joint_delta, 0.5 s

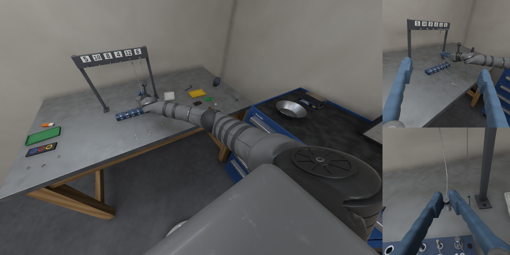R joints 62 17 -66 59 3 -49 -91, 884 -160 104, 96 -6 -26, -6 -100 0, 10. L joints 14 40 26 117 -102 85 -57, 513 317 323, 61 -79 -9, -79 -61 0, 124. Camera 87 -42 566, 58 -36 -73, -53 -85 0

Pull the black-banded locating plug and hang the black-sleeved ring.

R597396426195778684218490
